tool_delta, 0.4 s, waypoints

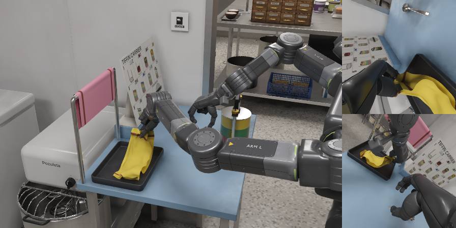R 116 650 1206, -5 99 12, -92 -9 37, 45, tips 15 17 124, 24 77 125, 6 77 125, -10 40 66, -21 39 59. L -108 702 1213, -56 83 3, -28 -15 -95, 0, tips 16 -42 124, 25 -51 126, 3 -47 125, -10 -43 56, -22 -42 51. Base. Camera 1642, 0 45 89, 100 0 0

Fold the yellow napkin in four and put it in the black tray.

R501500500500500500499t500500500i500500500m500500500r500500500l500500500 L499481499502500500500t501481491i496513495m502509495r500500500l501501501 B500500500
